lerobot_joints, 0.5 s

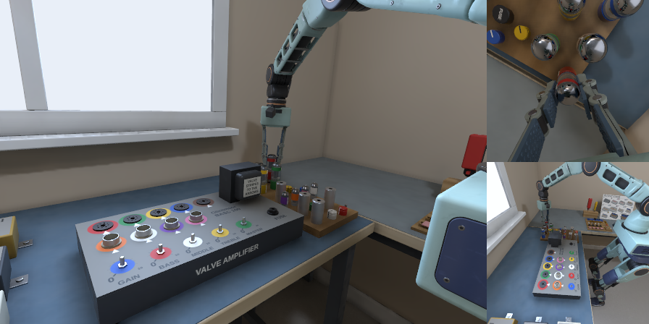R joints 15 63 -9 56 10 61 17, 653 -214 97, 0 1 -100, 65 76 1, 30. Torso joints 388. Base. Camera 51 382 297, 76 -60 -24, -61 -79 5
{"j1.pos": 15.0, "j2.pos": 63.0, "j3.pos": -8.9, "j4.pos": 56.2, "j5.pos": 9.7, "j6.pos": 61.4, "j7.pos": 16.6, "grip.pos": 22, "t1.pos": 387.9, "forward.pos": 0.0, "left.pos": 0.0, "turn_left.pos": 0.0}

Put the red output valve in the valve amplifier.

{"j1.pos": 12.2, "j2.pos": 52.0, "j3.pos": -9.7, "j4.pos": 58.5, "j5.pos": 8.6, "j6.pos": 70.2, "j7.pos": 19.2, "grip.pos": 13, "t1.pos": 387.9, "forward.pos": -0.2, "left.pos": 0.2, "turn_left.pos": 0.0}
